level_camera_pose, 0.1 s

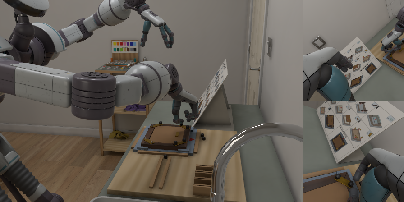R 136 497 1323, 0 100 0, 85 0 53, 9, tips 24 37 134, 26 79 135, 9 54 93. L 17 203 1655, 0 100 0, -90 0 43, 119, tips 21 14 152, 30 -130 154, 6 -130 154. Base. Camera 574, 0 29 96, 100 2 0
R534624581500600500585500553009t500500500i500500500m500500500 L504551664500600500410500543119t500500500i500500500m500500500 B500500500

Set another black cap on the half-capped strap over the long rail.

R540624577501600501575499566009t500499500
